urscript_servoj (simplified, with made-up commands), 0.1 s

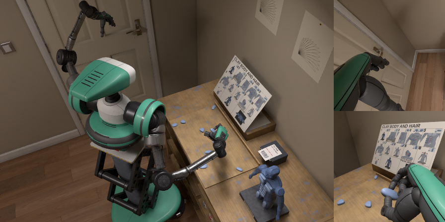R joints -41 19 55 117 105 -61 -19, 284 -429 215, 37 64 -68, 93 -27 26, 6, tips 18 32 106, 18 61 108, 6 45 63, -10 43 56, -22 41 51. L joints 106 57 -46 96 79 -115 32, 431 306 629, 0 0 -100, -100 0 0, 96, tips 15 12 123, 21 -106 124, 4 -106 125, -13 -107 122, -28 -104 102. Torso joints 331. Base. Camera -758 -822 1633, 56 37 -74, 47 -88 -9
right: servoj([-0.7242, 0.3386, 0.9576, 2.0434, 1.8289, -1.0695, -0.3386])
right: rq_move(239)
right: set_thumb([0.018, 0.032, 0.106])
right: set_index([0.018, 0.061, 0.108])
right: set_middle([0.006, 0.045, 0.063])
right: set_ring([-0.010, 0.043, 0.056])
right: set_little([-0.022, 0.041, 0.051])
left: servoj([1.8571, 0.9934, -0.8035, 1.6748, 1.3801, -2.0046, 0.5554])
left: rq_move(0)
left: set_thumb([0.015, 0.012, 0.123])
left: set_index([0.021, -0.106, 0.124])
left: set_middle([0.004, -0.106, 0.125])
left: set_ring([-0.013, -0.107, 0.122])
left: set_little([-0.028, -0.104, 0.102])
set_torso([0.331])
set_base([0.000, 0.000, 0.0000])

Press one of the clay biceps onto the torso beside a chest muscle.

right: servoj([-0.7667, 0.2321, 1.0795, 2.0480, 1.8964, -1.0090, -0.2081])
right: rq_move(255)
right: set_thumb([0.018, 0.037, 0.104])
right: set_index([0.019, 0.054, 0.105])
right: set_little([-0.021, 0.042, 0.052])
left: servoj([1.8582, 0.9924, -0.8037, 1.6742, 1.3794, -2.0050, 0.5552])
set_base([0.000, 0.000, 0.0004])
